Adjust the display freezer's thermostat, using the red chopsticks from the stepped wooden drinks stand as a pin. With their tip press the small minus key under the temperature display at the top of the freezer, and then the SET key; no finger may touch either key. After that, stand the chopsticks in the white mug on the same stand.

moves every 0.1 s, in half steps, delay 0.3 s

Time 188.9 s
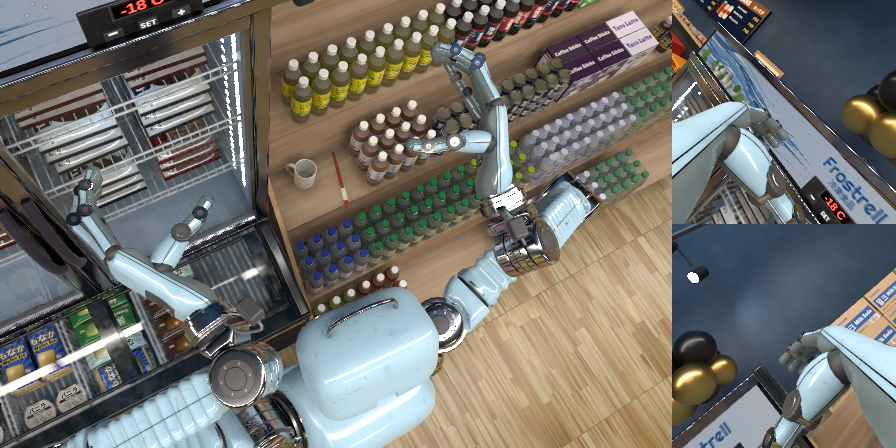C568 R552668364403501524522465591108t516523626i525655627m507655627r489656622l472656603e630731355 L464669324515509598598509484108t516477626i525345627m507345627r489344622l472344603e441708241

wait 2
Rr500488503l500497502
Rr499453501l502470515
Ri501500500r500421477l507429508
Rr501426450l509414472
Rr502459453l504442448
Rr501488478l502478458
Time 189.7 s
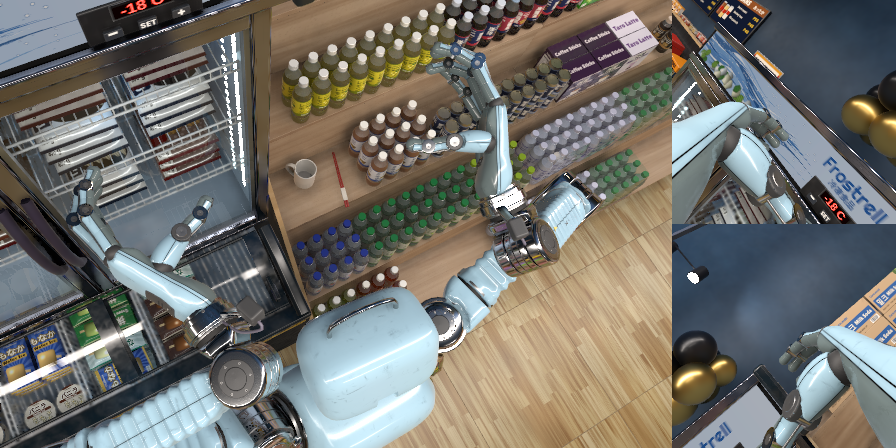C568 R552668364403501524522465591108t516523626i525655627m507655627r488605621l475620618e630731355 L464669324515509598598509484108t516477626i525345627m507345627r489344622l472344603e441708241

Rr501499496l500498480
Rr501499497l501499493
Rr500500496l501501496
R497504505497502499500t500501500i500499500m500499500r500499496l501500497
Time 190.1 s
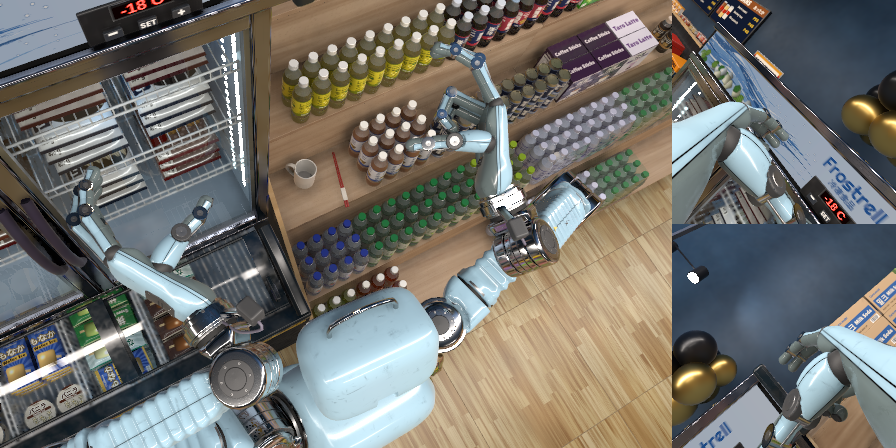C568 R552668364403501524522465591108t516523627i526655627m507655627r490564577l479561569e630731355 L464669324515509598598509484108t516477626i525345627m507345627r489344622l472344603e441708241

R491512519492504496500t500503501i500497501m500497501r500499496l501500497
R484524536488508495500t500503500i500499500m500499500r500500498l501499500
R480536557483512493500t500505501i500496501m500496501r500500498l501500499
R480546569478514490500t500501499i500497499m500497499r500501500l501500501
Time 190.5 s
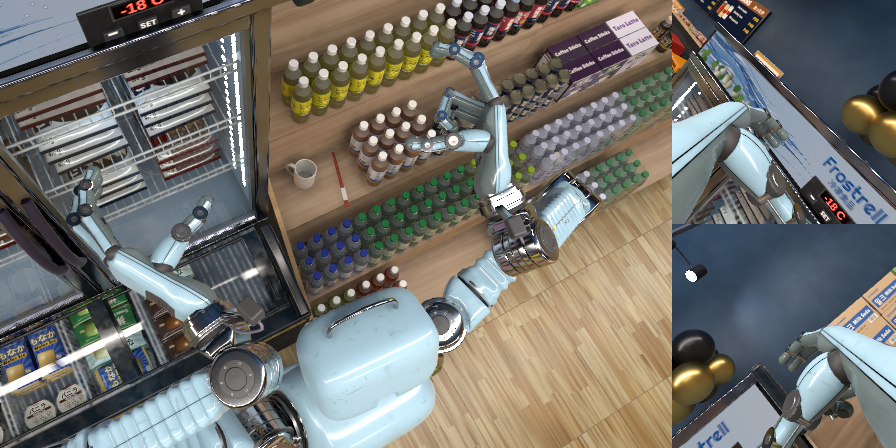C568 R552669365403502525523467591108t516524626i526655627m507655627r490563573l479561563e630731355 L464669324515509598598509484108t516477626i525345627m507345627r489344622l472344603e441708241

R482556575476514489500t500503499i500496499m500496499
R486560576476514491500i500496499m500496499
R492564576478514490500t500503502i500495500m500495500
R496566575478514490500t500504502i500494501m500494501
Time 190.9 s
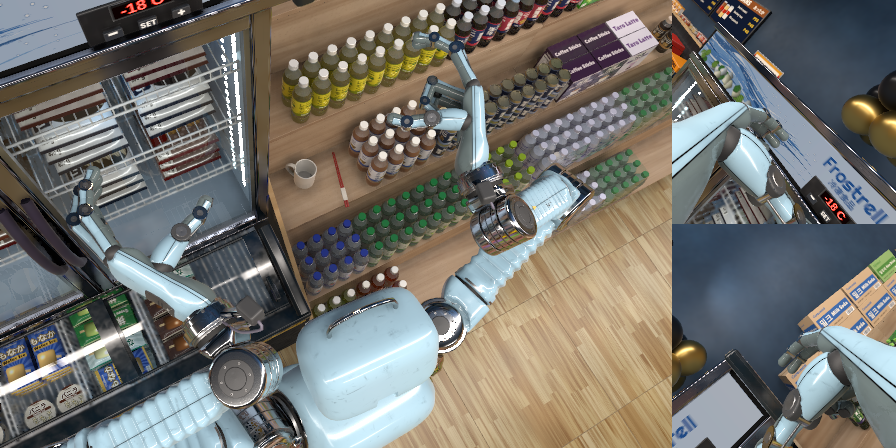C568 R548679378406513532529479593106t516528627i526650628m507650627r491563571l480561562e627730358 L464669324515509598598509484108t516477626i525345627m507345627r489344622l472344603e441708241

R499568571479514492500t500505500i500494500m500494500
R501570571479514492500t500506499i500495500m500495500
R505570570479514492500t500503499i500495500m500495500e505514503
R506572567481512491500t500509499i500495500m500495500e505516503
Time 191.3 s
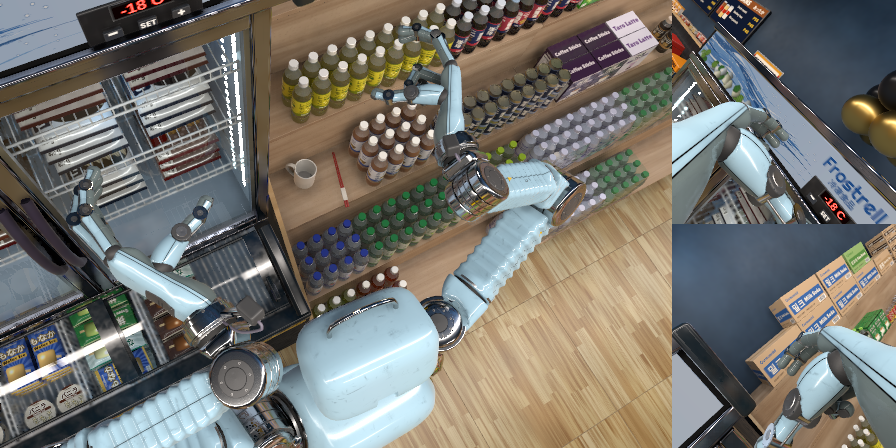C568 R546696398412527539539494592093t516533628i526643628m506643627r491563572l480561562e626735361 L464669324515509598598509484108t516477626i525345627m507345627r489344622l472344603e441708241

R510572564482512491500t500507500i500499500m500499500e502518506
R512574563482512491500t500502500i500497500m500497500r500500498l500500499
R513576561482512491500t500502500i500496500m500496500r500499500l500500501
R512578559482512491500t500508500i500495500m500495500
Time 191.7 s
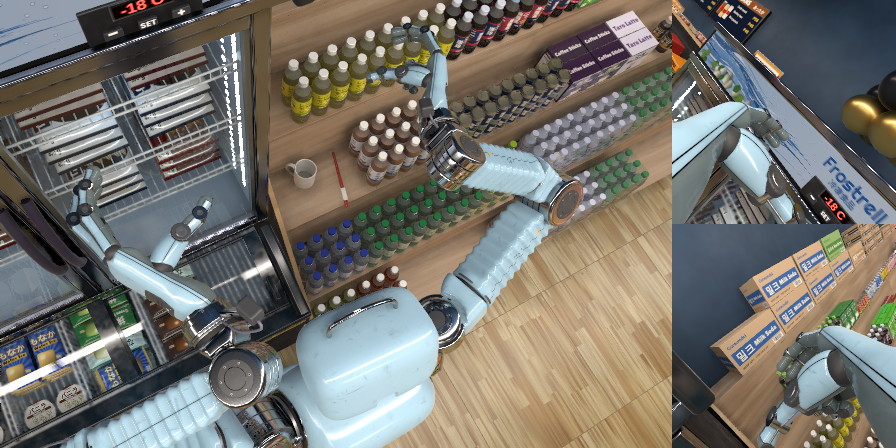C568 R548713413418539542547505588081t516540628i526637627m506638627r491563572l480561562e626739362 L464669324515509598598509484108t516477626i525345627m507345627r489344622l472344603e441708241

R514580558482514491500t500509500i500495500m500495500r500500501l501500501
R515580556484514490500t500506500i500495500m500495500
R515580554484514490500t500505500i500495500m501495500
R514582552484514488500t500505500i500495500m501495500
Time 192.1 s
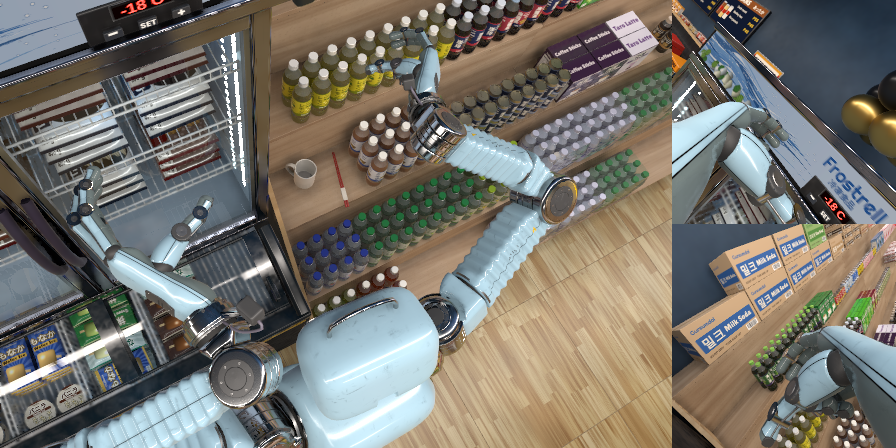C568 R551731427425550543556513582070t516546628i526632627m506633627r491563572l479561563e626744365 L464669324515509598598509484108t516477626i525345627m507345627r489344622l472344603e441708241

R516584550486514488500t500505500i500495500m500495500
R514586546488516487500t500505500i500495500m500495500e486520515
R514588544488516487500t500505500i500495500m500495500
R515586541488516487500t500504500i500497500m500497500r499500498l500500499
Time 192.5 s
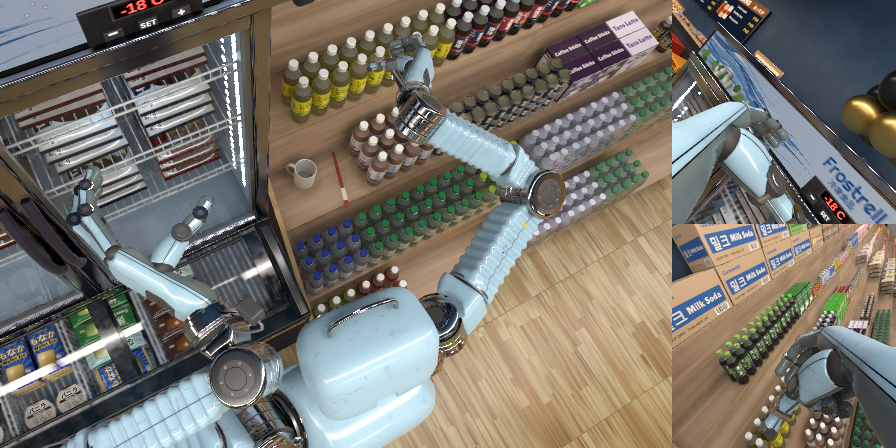C568 R555748438433560544564517575059t516551628i526627627m507627627r491563572l480561563e624748367 L464669324515509598598509484108t516477626i525345627m507345627r489344622l472344603e441708241

R514590539487518485500i500497500m500497500r499500499l501500500
R511592536487520485500t500504499i500495500m500495500
R509592535489520485500i500495500m500495500
R510592531490520482500t500504499i500495500m500495500
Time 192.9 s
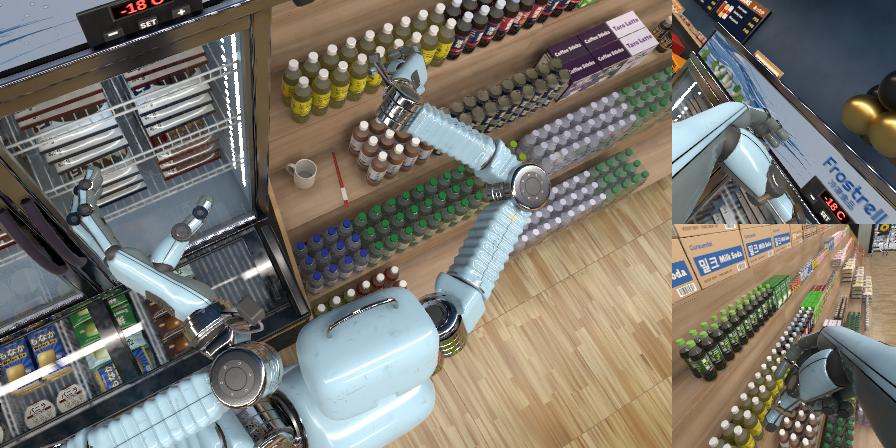C568 R559768448445571544574517565048t517557628i525621627m507622627r491563571l479561562e619754371 L464669324515509598598509484108t516477626i525345627m507345627r489344622l472344603e441707241

R508594527490522482500t500505499i500496500m500495500e452536521
R505596523492524482500t500505500m500497500r500500498l501500499e440538523
R504596520492526480500t499502500i500498500m500498500r500501500l501500500e433538521
R501594516493526479500r500501500
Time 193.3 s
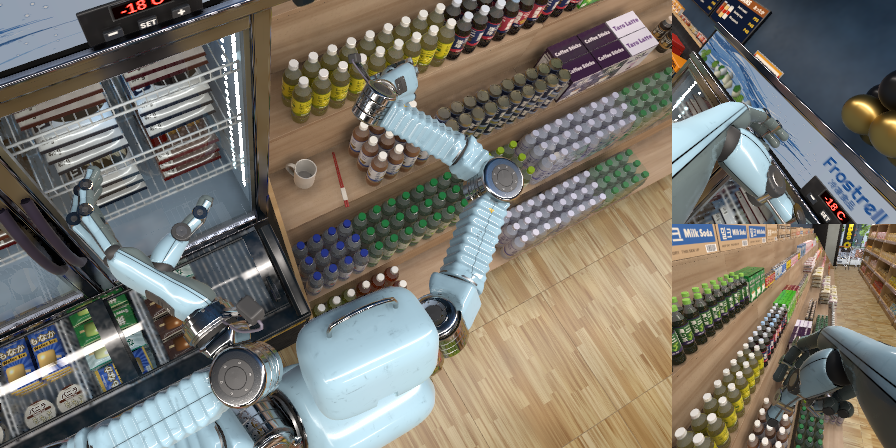C568 R562790455462581544585513551037t517562627i525615627m507616627r490563572l479561562e610762377 L464669324515509598598509484108t516477626i525345627m507345627r489344622l472344603e441707241

R500584513494524481500r500500501
R498570507495520485500
R499548503498514488500
R500526500500508494500
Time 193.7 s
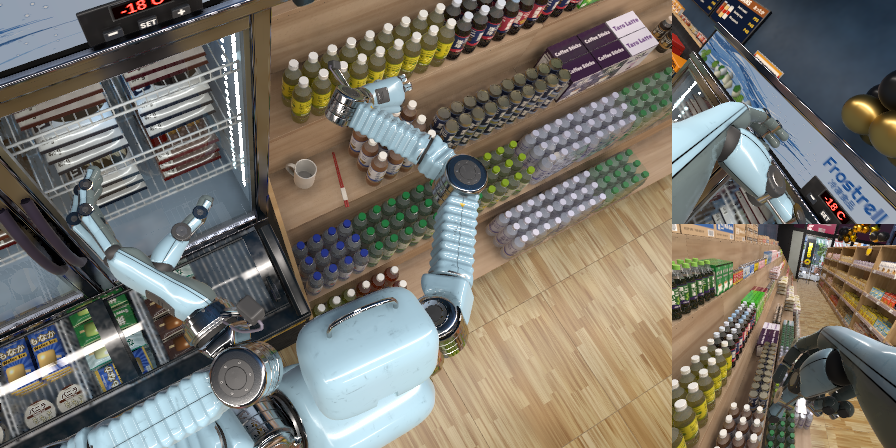C568 R564812460483588544594502533031t516566627i525613627m507613627r491563572l480561562e596771381 L464669324515509598598509484108t516477626i525345627m507345627r489344622l472344603e441708241

R499510498501504497500
hold
R500498500500500500500
hold
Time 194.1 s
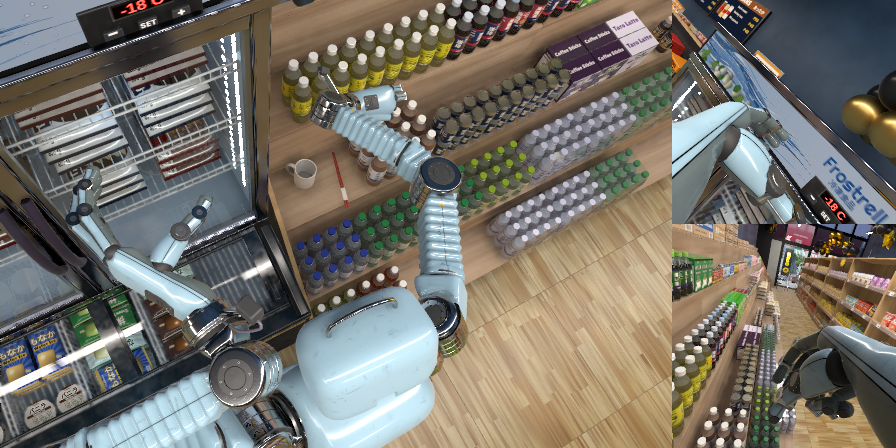C568 R564821461494590544597495524031t516566627i525613627m507613627r491563572l480561563e585777382 L464669324515509598598509484108t516477626i525345627m507345627r489344622l472344603e441708241

hold
R500500500
R500504500 L499504498
R500512500e499522498 L499512498e495514510
R499518498e499536498 L500518500e495524516
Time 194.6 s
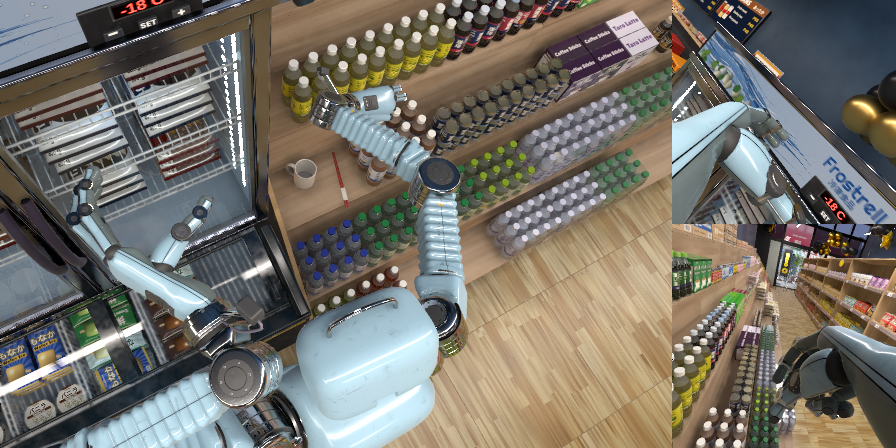C568 R564821461494590544597495524031t516566627i525613627m507613627r491563572l480561563e585777382 L464669324515509598598509484108t516477626i525345627m507345627r489344622l472344603e441708241

R499526498e499540498 L501524502e497528516
R500530500e497544499 L502528499e495532512
R502536499e497550497 L502536499e495538512
R500542500e497554497 L499542498e495542510
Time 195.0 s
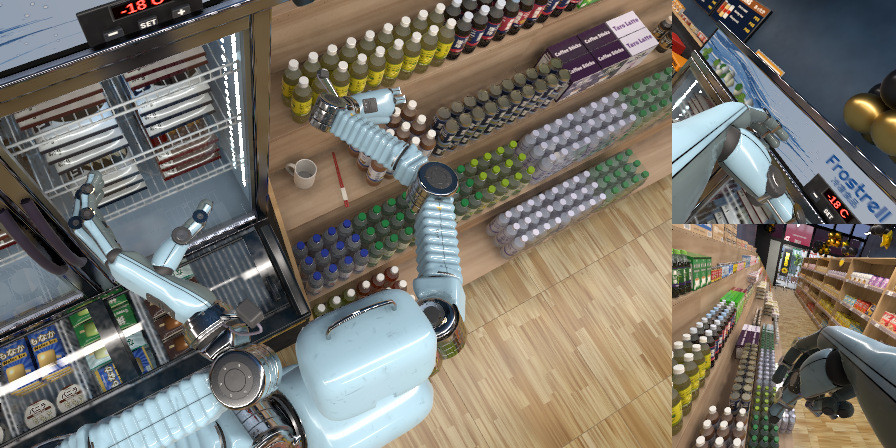C568 R564824461494590544597495524031t516566627i525613627m507613627r491563572l480561563e585782382 L464672324515509598598509484108t516477626i525345627m507345627r489344622l472344603e440711243

R500546500e497554497 L500546500e494544508
R500548500e497556497 L500550500e494544508
R500544500e497550497 L500542500e496542508
R500540500e497548499 L500538500e498540507
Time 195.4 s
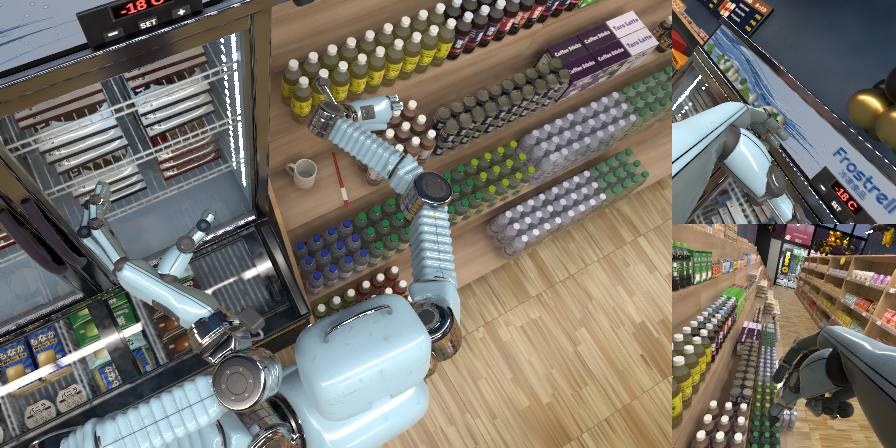C568 R564835461494590544597495524031t516566627i525613627m507613627r491563572l480561563e584796381 L464682324515509598598509484108t516477626i525345627m507345627r489344622l472344603e439721246

R501538497e499548498 L501538497e498540507
R501538497e499546498 L500540500e498540507
R500536500e498544501 L500536500e498538507
R500538500e497544499 L500538500e498538507
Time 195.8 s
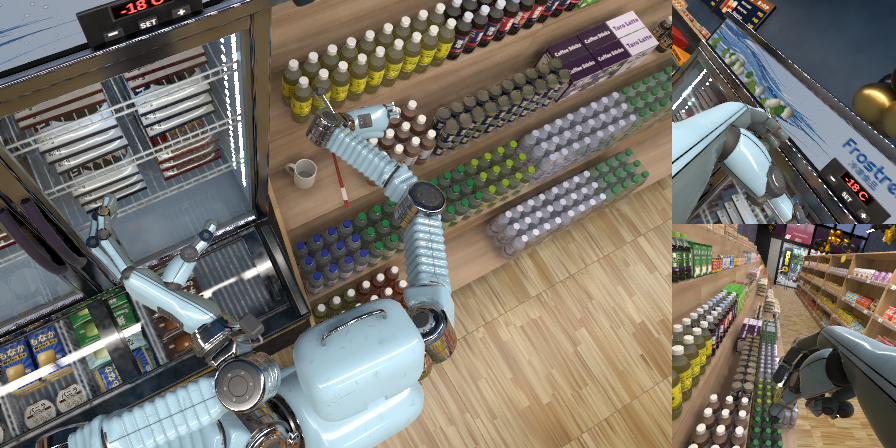C568 R564843461494590544597495524031t516566627i525613627m507613627r491563572l480561563e584804381 L464691324515509598598509484108t516477626i525345627m507345627r489344622l472344603e438728247

R500538500e497544499 L500538500e498538507
R500536500e498542501 L502536499e500538506
R500540500e498546501 L500538500e498540507
R500540500e497546499 L500538500e498540507
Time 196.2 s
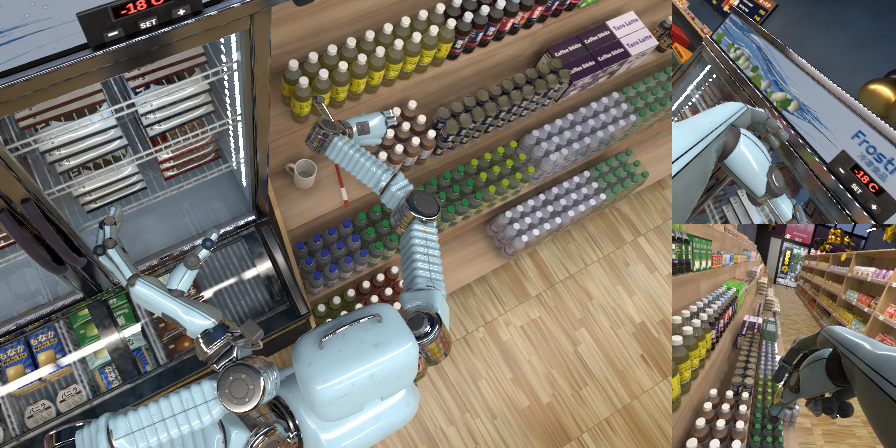C568 R564852461494590543597495524031t516566627i525613627m507613627r491563572l480561563e584814380 L464699324515509598598509484108t516477626i525345627m507345627r489344622l472344603e437737249

R499538498e498544501 L500538500e498538507
R499536498e498544501 L500538500e498538507
R500538500e498544501 L500538500e498538507
R500534500e498542501 L500534500e500538506
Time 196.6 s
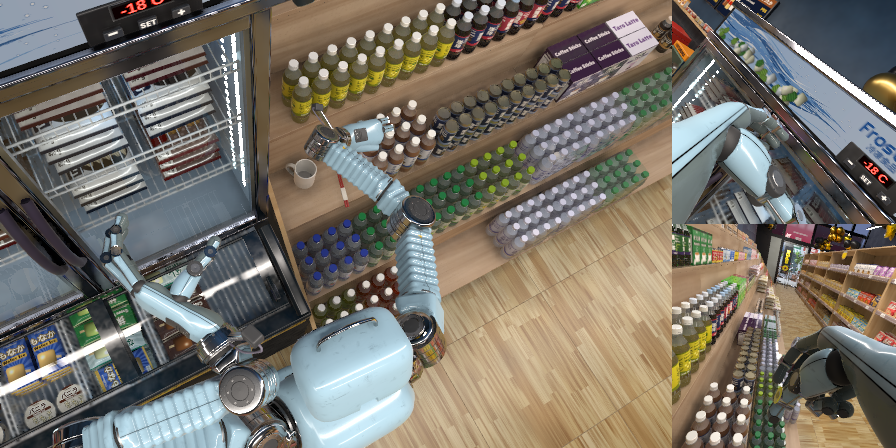C568 R564862461494590544597495524031t516566627i525613627m507613627r491563572l480561563e583827380 L464709324515508598598509484108t516477626i525345627m507345627r489344622l472344603e437748250

R500538500e498546501 L500538500e498540507
R502540499e498548501 L499540498e498540507
R502540499e500546500 L500540500e498540507
R500538500e499544503 L500538500e499538509
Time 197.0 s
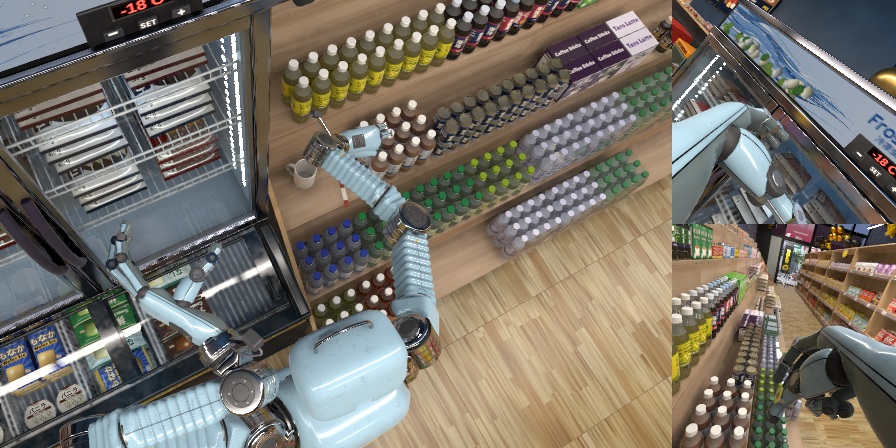C568 R564869461494590544597495524031t516566627i525613627m507613627r491563572l480561563e583834380 L464716324515509598598509484108t516477626i525345627m507345627r489344622l472344603e436755252

R500538500e499544503 L502538499e499538509
R499538498e499546503 L500536500e499538509
R499538498e499546503 L500536500e499538511
R500540500e498548501 L500540500e497540509
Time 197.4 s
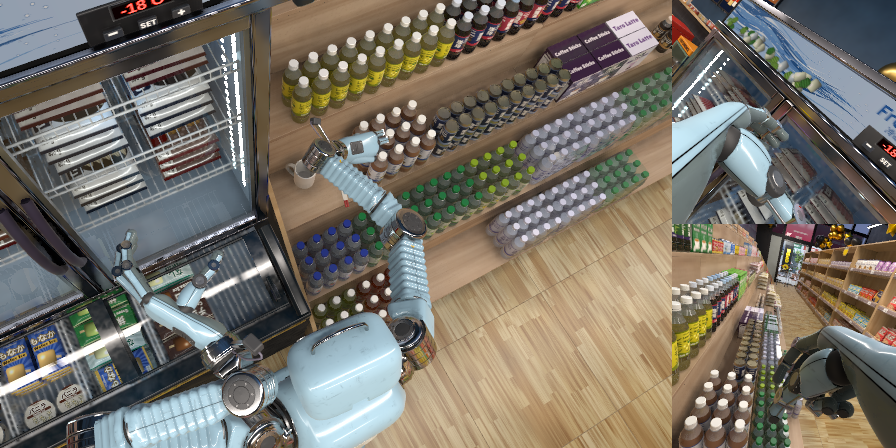C568 R564878461494590544597495524031t516566627i525613627m507613627r491563572l480561563e583845380 L464725324515509598598509484108t516477626i525345627m507345627r489344622l472344603e436764253

R500540500e498548501 L500540500e497538509
R500538500e499544503 L500538500e499536509
R500536500e499544503 L500536500e499536509
R502534499e499544503 L500534500e499536511
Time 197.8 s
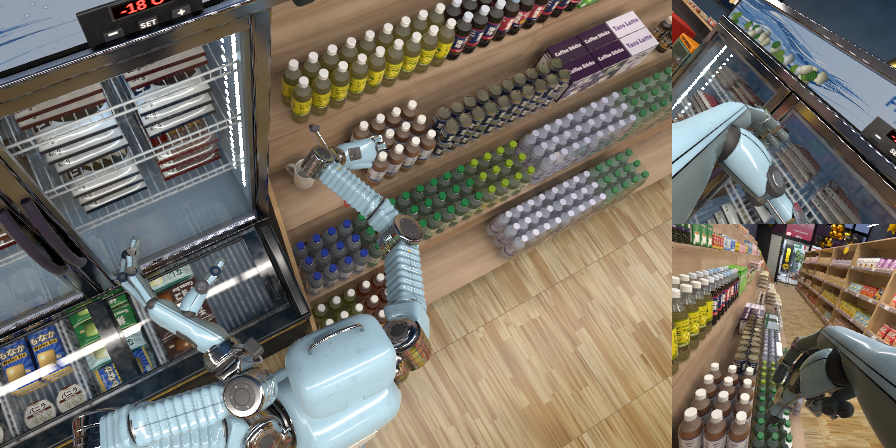C568 R564887461494590544597495524031t516566627i525613627m507613627r491563572l480561563e583855380 L464734324515509598598509484108t516477626i525345627m507345627r489344622l472344603e435772255

R499536498e499546503 L500536500e499536509
R500540500e499546503 L499538498e499538509
R500540500e499548503 L499538498e499538509
R500538500e499548503 L500538500e498536507
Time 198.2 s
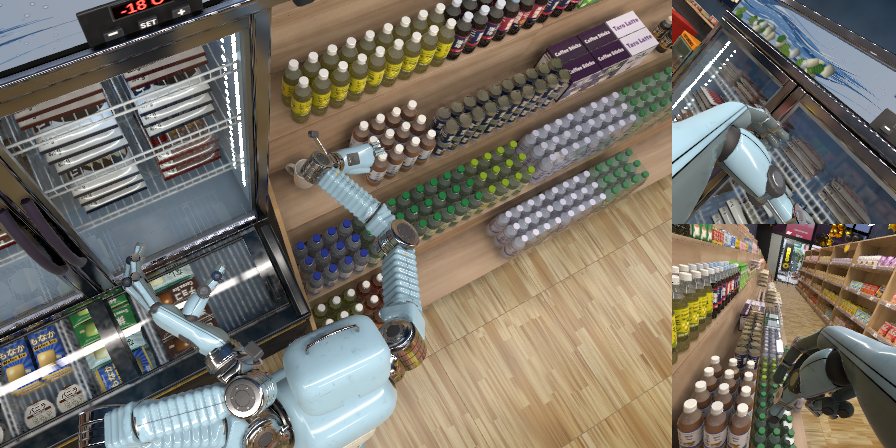C568 R564896461494590544597495524031t516566627i525613627m507613627r491563572l480561563e583868381 L464743325515509598598509484108t516477626i525345627m507345627r489344622l472344603e435783258

R500536500e499546503 L500536500e499534504
R500536500e496548501 L502536499e500534500
R497536499e494554500 L502538499e500534500
R497534499e489560497 L499536498e500536500
